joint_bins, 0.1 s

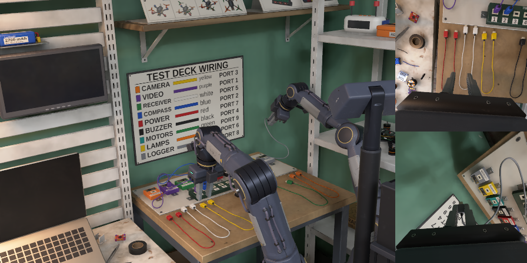R joints -3 38 4 32 -21 67 118, 714 -295 212, 70 1 -72, -62 52 -59, 15. L joints -30 3 -18 87 -21 82 12, 429 246 129, 21 0 -98, 0 -100 0, 27. Torso joints 274. Base. Camera -767 988 821, 81 -49 -32, -53 -84 -5

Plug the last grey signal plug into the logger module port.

128 126 121 147 133 111 167 0 128 128 128 128 128 128 128 63 128 128 128 128
